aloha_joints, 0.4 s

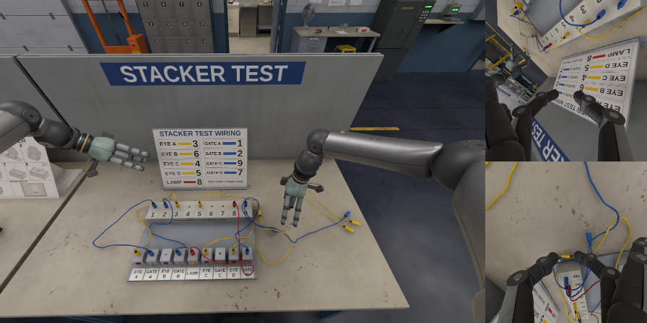R joints 84 36 -105 88 -65 1 -32, 559 -178 136, 1 14 -99, -99 11 1, 24, tips 0 -21 145, 23 101 131, 0 20 147, -23 103 129. L joints 79 64 -78 69 -69 40 -22, 615 364 314, 22 -72 -65, 61 62 -49, 23, tips 0 21 145, 23 -102 129, 0 -19 147, -23 -99 133. Torso joints 919. Base. Head 0 45. Camera 138 1 788, 70 0 -71, 0 -100 0
[1.375, 1.109, -1.363, 1.199, -1.200, 0.696, -0.379, 0.18, 0.000, 0.021, 0.145, 0.023, -0.102, 0.129, 0.000, -0.019, 0.147, -0.023, -0.099, 0.133, 1.472, 0.626, -1.831, 1.531, -1.134, 0.013, -0.556, 0.19, 0.000, -0.021, 0.145, 0.023, 0.101, 0.131, 0.000, 0.020, 0.147, -0.023, 0.103, 0.129, 0.919, 0.000, 0.000, 0.000, 0.000, 0.786]

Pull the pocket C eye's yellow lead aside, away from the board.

[1.376, 1.109, -1.363, 1.199, -1.201, 0.696, -0.379, 0.18, 0.000, 0.021, 0.145, 0.023, -0.102, 0.129, 0.000, -0.020, 0.147, -0.023, -0.102, 0.129, 1.408, 0.541, -1.822, 1.666, -1.203, -0.144, -0.208, 0.02, 0.000, -0.009, 0.141, 0.023, 0.099, 0.131, 0.000, 0.001, 0.140, -0.023, 0.097, 0.133, 0.919, 0.000, 0.000, 0.000, 0.000, 0.787]
